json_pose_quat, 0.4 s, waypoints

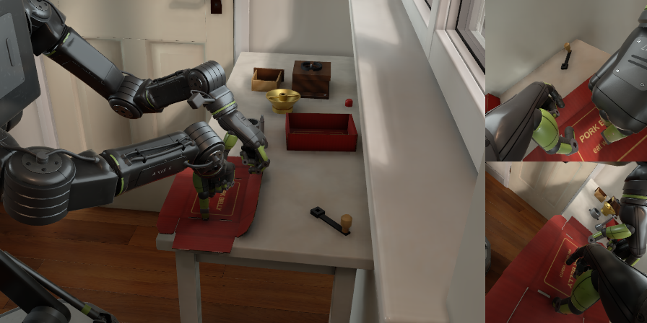R 489 31 15, 1 0 -100, -4 100 0, 45, tips 13 6 123, 15 88 124, 6 44 74, -10 40 66, -22 39 59. L 547 119 39, -6 -19 -98, -99 17 3, 23, tips 16 -18 106, 18 -69 104, 6 -43 74, -10 -40 66, -21 -39 60. Base. Camera 719 -895 663, -14 85 -50, 99 17 0
{"right": {"position": [0.489, 0.031, 0.015], "rotation": [0.003, -0.022, 1.000, 0.000], "gripper": 0.045, "thumb": [0.013, 0.006, 0.123], "index": [0.015, 0.088, 0.124], "middle": [0.006, 0.044, 0.074], "ring": [-0.010, 0.040, 0.066], "little": [-0.022, 0.039, 0.059]}, "left": {"position": [0.547, 0.119, 0.039], "rotation": [0.085, 0.644, -0.758, 0.051], "gripper": 0.023, "thumb": [0.016, -0.018, 0.106], "index": [0.018, -0.069, 0.104], "middle": [0.006, -0.043, 0.074], "ring": [-0.010, -0.040, 0.066], "little": [-0.021, -0.039, 0.060]}, "base": [0.000, 0.000, 0.000]}

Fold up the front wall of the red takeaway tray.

{"right": {"position": [0.489, 0.028, -0.001], "rotation": [0.005, -0.022, 1.000, -0.015], "gripper": 0.052, "thumb": [0.011, 0.004, 0.123], "index": [0.013, 0.099, 0.123], "little": [-0.021, 0.039, 0.059]}, "left": {"position": [0.473, 0.116, 0.049], "rotation": [-0.010, 0.663, -0.736, 0.136], "gripper": 0.027, "index": [0.016, -0.076, 0.107]}}
